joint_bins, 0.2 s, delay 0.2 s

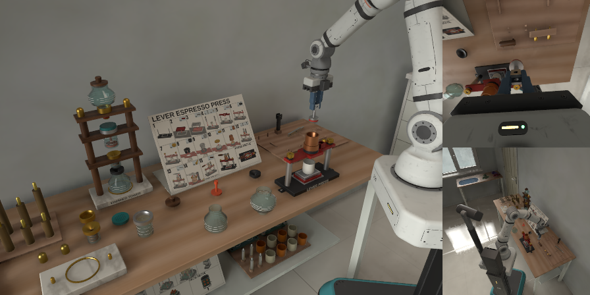R joints 51 17 116 0 46 1, 340 -350 244, 0 0 -100, -79 -61 0, 20. Torso joints 539. Base. Camera 536 899 717, 13 -87 -47, -99 -13 -2

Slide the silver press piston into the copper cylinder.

110 114 139 129 131 142 1 128 128 128 128
